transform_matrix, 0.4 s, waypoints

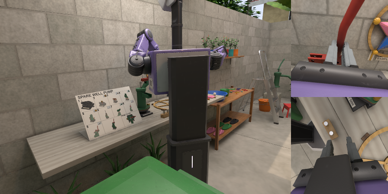R 381 -57 959, -11 49 -87, 98 21 0, 36. L 491 82 1146, 84 54 4, 54 -83 -11, 16. Base. Camera -929 364 1282, 96 -16 -23, -17 -98 -5
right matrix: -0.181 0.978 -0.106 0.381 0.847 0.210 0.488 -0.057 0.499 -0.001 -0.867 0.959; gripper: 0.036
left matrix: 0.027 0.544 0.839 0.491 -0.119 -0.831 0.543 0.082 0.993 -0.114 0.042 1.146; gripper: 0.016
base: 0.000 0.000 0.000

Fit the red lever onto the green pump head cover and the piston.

right matrix: -0.182 0.978 -0.105 0.381 0.848 0.210 0.488 -0.057 0.499 0.000 -0.867 0.959
left matrix: 0.101 0.534 0.839 0.494 -0.071 -0.838 0.541 0.085 0.992 -0.114 -0.047 1.144; gripper: 0.000
